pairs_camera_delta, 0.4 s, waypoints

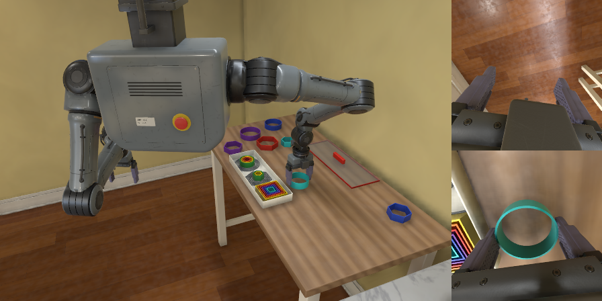R 313 121 1445, 5 86 51, 94 -21 26, 85. L -417 115 1385, 5 86 51, 99 3 -14, 94. Base. Camera 1753, -5 -86 -51

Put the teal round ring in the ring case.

R: position x=-40 y=-63 z=+2 rotation rx=-0.2 ry=+0.0 rz=+0.0 grip=-3 | L: position x=+1 y=+0 z=+0 | base forward=+0 left=+0 turn_left=+0.0
